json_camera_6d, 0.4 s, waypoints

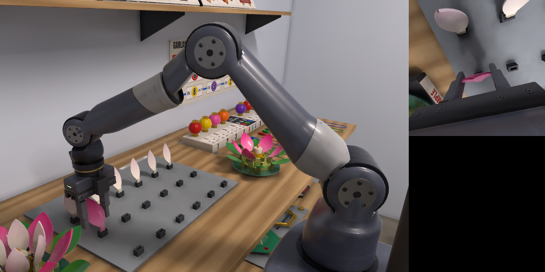R -263 196 822, 0 95 32, 54 -27 80, 51. Base. Camera 525, 4 -94 -34
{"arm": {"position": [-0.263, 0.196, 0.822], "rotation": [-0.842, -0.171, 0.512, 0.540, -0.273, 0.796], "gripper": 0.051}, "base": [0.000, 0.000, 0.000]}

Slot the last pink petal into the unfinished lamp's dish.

{"arm": {"position": [-0.249, 0.099, 0.795], "rotation": [-0.820, -0.182, 0.543, 0.572, -0.265, 0.776], "gripper": 0.046}, "base": [0.000, 0.000, 0.000]}
